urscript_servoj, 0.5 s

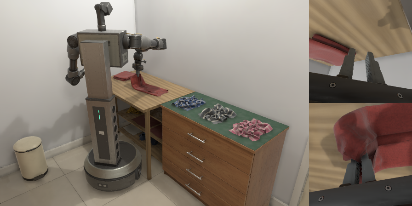R joints 78 27 -100 108 -69 -22 15, 481 -148 904, 14 12 -98, -45 -87 -17, 7. L joints 3 19 -26 123 -7 -86 39, 479 204 897, 59 1 -81, -1 100 0, 22. Torso joints 831. Base. Camera -1811 -829 1670, 89 20 -41, 21 -98 -2
servoj([1.3578, 0.4785, -1.7483, 1.8816, -1.2116, -0.3814, 0.2583]) # right
rq_move(239) # right
servoj([0.0588, 0.3346, -0.4506, 2.1537, -0.1264, -1.5034, 0.6842]) # left
rq_move(205) # left
set_torso([0.831])
set_base([0.000, 0.000, 0.0000])

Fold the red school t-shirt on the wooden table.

servoj([1.3851, 0.7294, -1.7381, 2.1439, -1.1425, -0.4388, 0.2432]) # right
rq_move(238) # right
servoj([0.0586, 0.3337, -0.4493, 2.1551, -0.1267, -1.5054, 0.6830]) # left
set_base([0.000, 0.000, -0.0001])
